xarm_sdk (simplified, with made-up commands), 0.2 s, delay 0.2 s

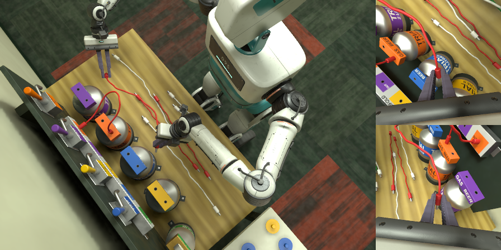R 523 -314 201, 38 57 -73, 91 -36 19, 16. L 486 74 217, 49 -15 -86, -70 52 -49, 16. Base. Camera 485 299 1354, -12 -20 -97, -85 53 0
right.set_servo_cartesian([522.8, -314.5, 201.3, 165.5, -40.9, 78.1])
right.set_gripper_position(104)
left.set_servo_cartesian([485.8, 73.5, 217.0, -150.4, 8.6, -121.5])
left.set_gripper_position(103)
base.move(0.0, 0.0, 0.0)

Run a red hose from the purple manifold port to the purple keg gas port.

right.set_servo_cartesian([542.5, -300.3, 233.5, 162.9, -57.5, 72.4])
right.set_gripper_position(3)
left.set_servo_cartesian([523.4, 62.2, 257.1, -142.5, 8.6, -135.4])
left.set_gripper_position(2)
base.move(0.2, 0.0, 0.0)
